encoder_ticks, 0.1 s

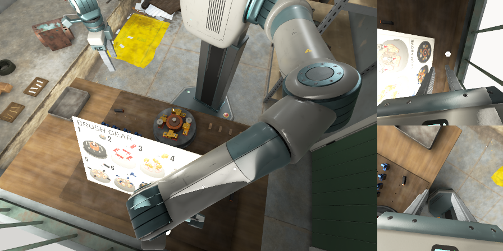R joints 101 59 -101 135 -87 85 -55, 435 -272 153, 0 0 -100, -76 -65 0, 72. L joints 108 28 -125 64 -65 69 -28, 782 290 165, 9 -2 -100, 82 57 6, 33. Torso joints 724. Base. Camera 729 333 746, -37 -23 -90, -58 81 3
3202,2715,896,3586,1059,3013,1422,72,3276,2367,623,2772,1310,2836,1730,33,724,0,0,2048

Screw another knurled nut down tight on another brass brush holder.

3203,2715,897,3586,1060,3014,1422,72,3194,2362,631,2696,1290,2781,1970,33,723,0,0,2048
